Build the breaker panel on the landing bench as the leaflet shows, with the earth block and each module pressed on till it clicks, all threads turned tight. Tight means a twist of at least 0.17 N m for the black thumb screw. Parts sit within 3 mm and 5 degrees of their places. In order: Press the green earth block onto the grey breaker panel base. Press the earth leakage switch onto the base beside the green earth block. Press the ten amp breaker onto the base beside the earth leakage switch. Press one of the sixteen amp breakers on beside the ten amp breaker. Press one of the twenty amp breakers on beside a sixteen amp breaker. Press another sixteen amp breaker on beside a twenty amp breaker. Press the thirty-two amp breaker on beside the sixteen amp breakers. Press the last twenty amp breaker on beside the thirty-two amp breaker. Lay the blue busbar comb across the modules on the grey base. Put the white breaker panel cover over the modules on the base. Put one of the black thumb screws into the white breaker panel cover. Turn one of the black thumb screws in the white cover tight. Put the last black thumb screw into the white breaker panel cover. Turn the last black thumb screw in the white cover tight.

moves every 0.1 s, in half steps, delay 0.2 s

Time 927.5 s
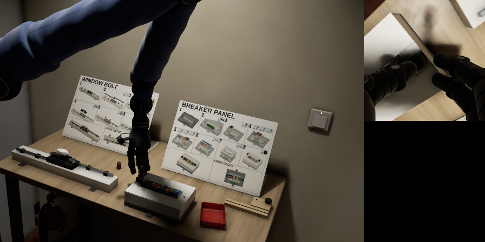C524 R476682546502600498472502596022t500477676i515521679m485522678e500510485

hold
hold
R492502498t500493503i500504500m500503500
R492492498t500492503
R493486497t500492502
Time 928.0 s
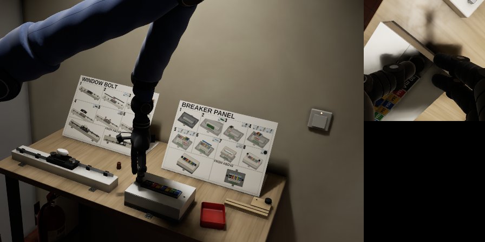C524 R476682546501600499479502598023t500476676i515521679m485522678e499510484

R496484493
R494492480t500503498
R492502467t500505498
R493510476
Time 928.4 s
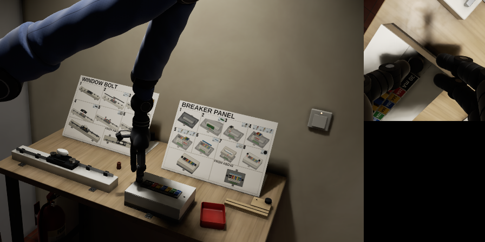C524 R475680546500600500479500598034t500468679i515525679m485524678e498508482

R495514489
R499514498
R498512501
R497506499
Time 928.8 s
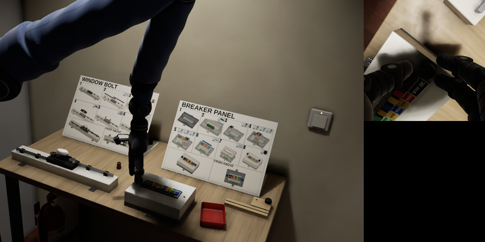C524 R474683541500600500479500598030t500473677i515525679m485524678e498508481

hold
Rm500500499
hold
hold
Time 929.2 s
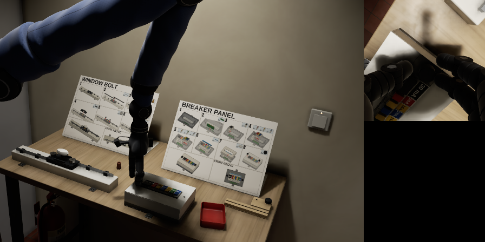C524 R474684541500600500480500598030t500473677i515525679m485525679e499509482

R497500499
R497504499500502500500
R497504499
hold
Rm500499500
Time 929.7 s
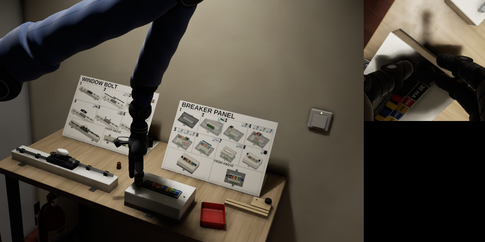C524 R474685541500600500480500598030t500473677i515525679m485525678e499510482

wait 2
Rt500510499i500490499m500501500
Rt500504499i500497499m500498500
Rt500511496i500492497m500492498
Rt500520491i500485494m500481494
